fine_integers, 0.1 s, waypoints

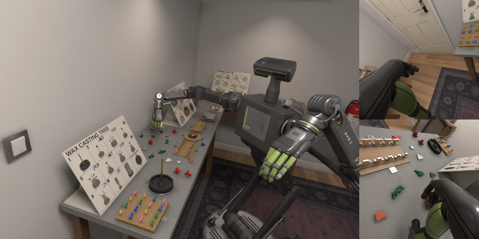R 417 -507 72, 2 0 -100, 37 93 1, 30, tips 16 16 107, 16 78 108, 6 43 74, -10 40 66, -21 39 60. L 427 389 360, 1 0 -100, -100 -1 -1, 96, tips 15 12 123, 21 -106 124, 4 -106 125, -13 -107 122, -28 -104 102. Base. Camera 961 714 736, -45 -80 -40, -88 47 7
41746,-50664,7162,5861,30684,105,2983,1591,1593,10702,1615,7803,10799,609,4348,7406,-972,4002,6571,-2140,3873,5956,42741,38893,36033,-22222,22074,-82,9600,1501,1197,12309,2111,-10565,12424,400,-10619,12530,-1256,-10691,12154,-2815,-10436,10223,0,0,0

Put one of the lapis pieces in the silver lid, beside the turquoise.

39005,-55418,6069,6166,30666,93,2927,1544,1595,10747,1578,7798,10808,610,4349,7416,-980,4030,6522,-2125,3871,5964,42775,38924,36014,-22243,22047,-121,9600,1500,1196,12309,2112,-10564,12424,400,-10617,12530,-1257,-10692,12153,-2816,-10435,10223,22,48,10
